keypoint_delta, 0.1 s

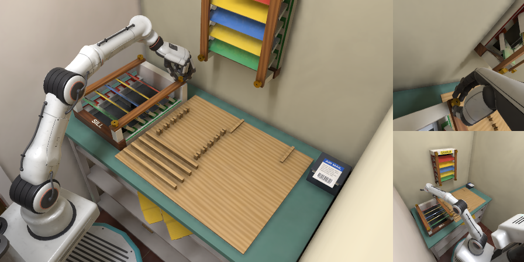R -60 883 1201, 7 100 1, 100 -7 6, 17, tips 18 48 175, 34 85 176, 9 88 177, -14 61 79, -31 60 72. Base. Camera 1034, 1 72 70, 100 -2 0

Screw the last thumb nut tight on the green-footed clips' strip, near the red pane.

R501501499496500499505499499t500499500i500502500m500501500r499500500l501500501 B500500500
